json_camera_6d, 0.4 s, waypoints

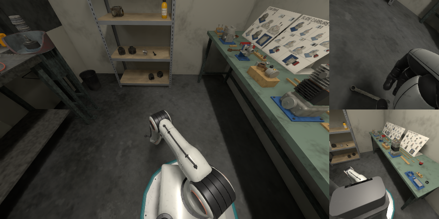R -49 311 1237, 1 62 78, 34 -74 58, 10, tips 25 45 155, 25 90 157, 9 61 106, -14 57 94, -30 55 85. Base. Head 3 49. Camera 1234, 0 -65 -76
{"arm": {"position": [-0.049, 0.311, 1.237], "rotation": [-0.941, -0.258, 0.221, 0.339, -0.737, 0.584], "gripper": 0.010, "thumb": [0.025, 0.045, 0.155], "index": [0.025, 0.090, 0.157], "middle": [0.009, 0.061, 0.106], "ring": [-0.014, 0.057, 0.094], "little": [-0.030, 0.055, 0.085]}, "base": [0.000, 0.000, 0.000], "head": [0.054, 0.863]}

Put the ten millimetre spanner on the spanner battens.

{"arm": {"position": [-0.032, 0.332, 1.316], "rotation": [-0.963, -0.201, 0.180, 0.269, -0.768, 0.581], "gripper": 0.009, "thumb": [0.025, 0.045, 0.155], "index": [0.025, 0.089, 0.157], "middle": [0.009, 0.061, 0.105], "ring": [-0.014, 0.057, 0.094], "little": [-0.030, 0.055, 0.085]}, "base": [0.000, 0.000, 0.000], "head": [0.056, 0.864]}
